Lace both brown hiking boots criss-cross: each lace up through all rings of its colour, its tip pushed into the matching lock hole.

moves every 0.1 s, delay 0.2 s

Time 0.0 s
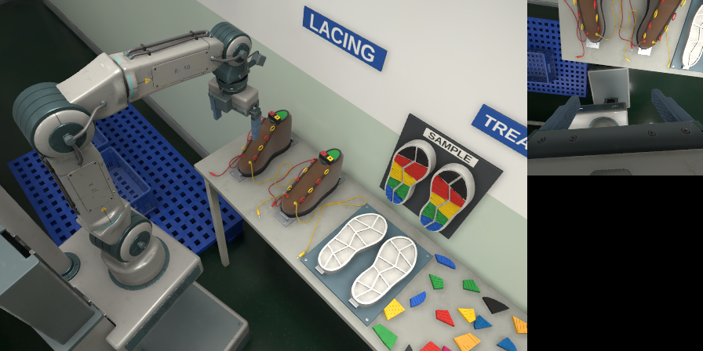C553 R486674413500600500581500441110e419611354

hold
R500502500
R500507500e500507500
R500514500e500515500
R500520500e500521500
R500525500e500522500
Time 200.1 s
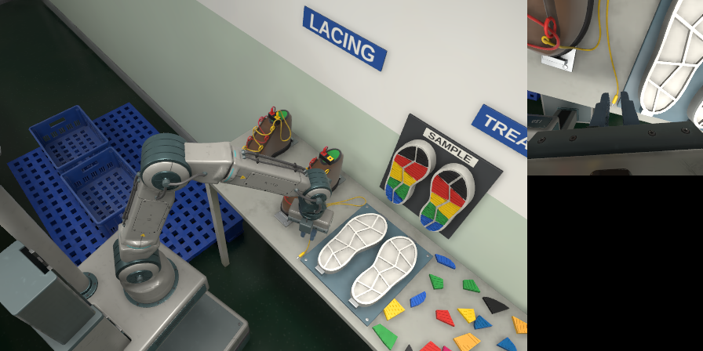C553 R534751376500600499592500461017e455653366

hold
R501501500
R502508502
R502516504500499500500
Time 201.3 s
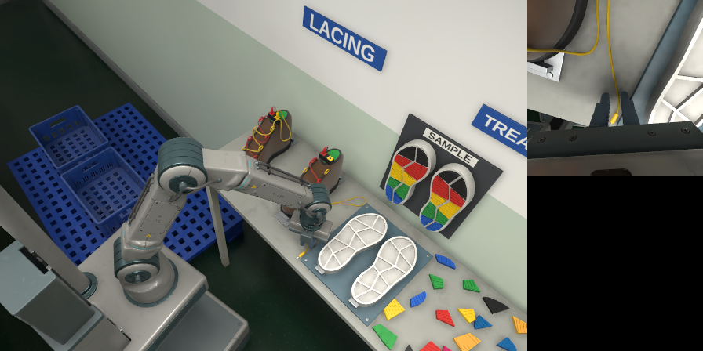C553 R535762377499600499593500463017e460656368

hold
R500500499500500500500
R500500500
hold
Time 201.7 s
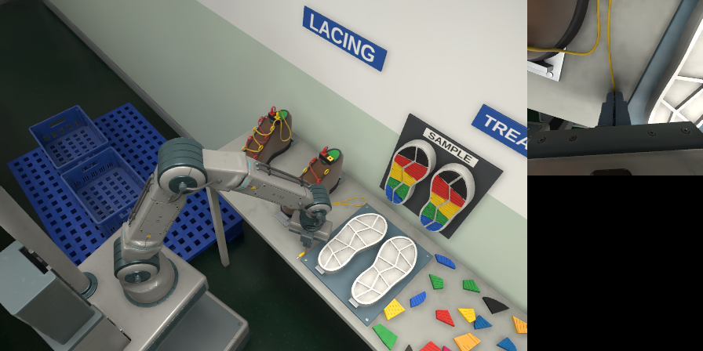C553 R535762377500600500593500464000e460656367

hold
hold
R500487500500508500500
R499473500500516500500
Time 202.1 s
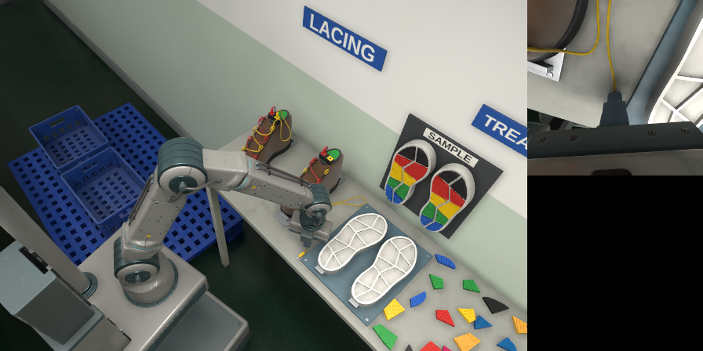C553 R535762377499600500593500464000e460656367

R493468500500520499500
R485472499500521500500
R474484499500522500500
R469496499500521500500
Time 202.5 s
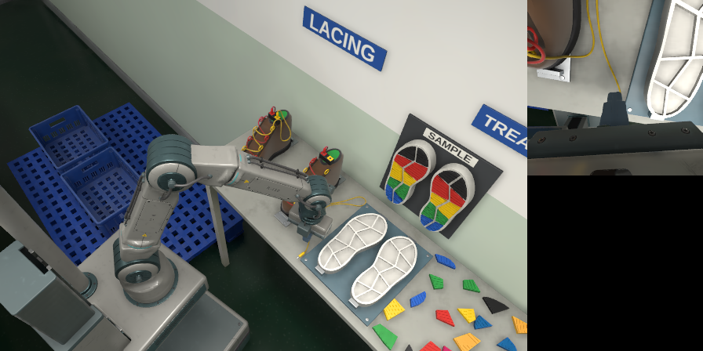C553 R532751377500600500580500440000e453652367

R480507503500514500500
R496515506
R507520509
R510521510
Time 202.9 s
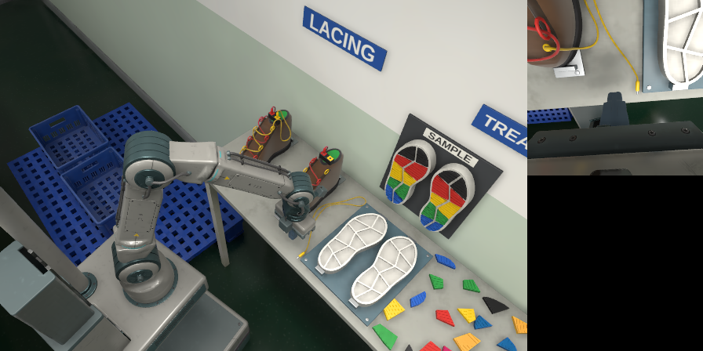C553 R524752379500600500566500425000e447650366

R511520510500500500500
R511518509
R506511506
R502504502500500500516
